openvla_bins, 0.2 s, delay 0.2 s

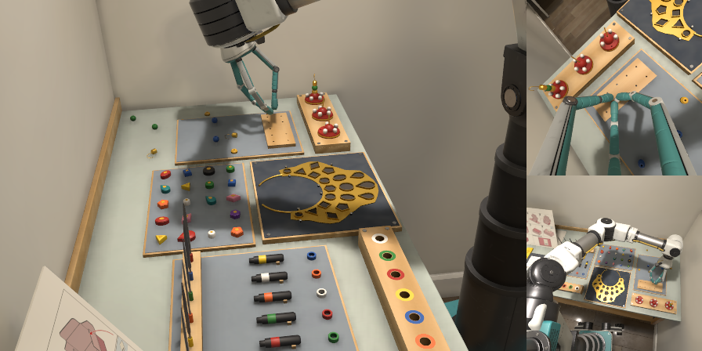R 16 -162 1398, 47 80 39, -83 55 -13, 6, tips 0 -8 199, 9 6 200, -8 5 200. Base. Camera 658, -4 -85 -53

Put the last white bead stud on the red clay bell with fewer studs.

143 132 118 140 161 107 0 128 128 128 128 128 128 128 128 128 128 128 128
